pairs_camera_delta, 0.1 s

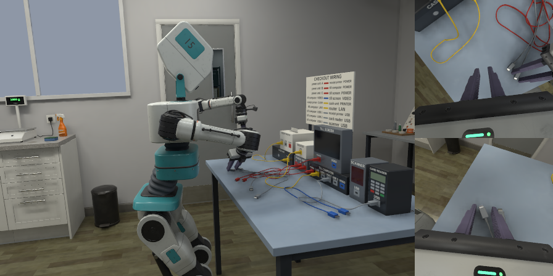R 142 171 1637, -23 61 76, 92 -11 37, 39. L 231 26 1732, 15 98 13, -20 16 -97, 22. Base. Camera 444, -5 -99 -15

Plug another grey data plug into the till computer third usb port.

R: position x=+1 y=+1 z=+0 rotation rx=+0.1 ry=-0.1 rz=+0.0 grip=-39 | L: position x=+0 y=+0 z=+0 | base forward=+0 left=+0 turn_left=+0.0
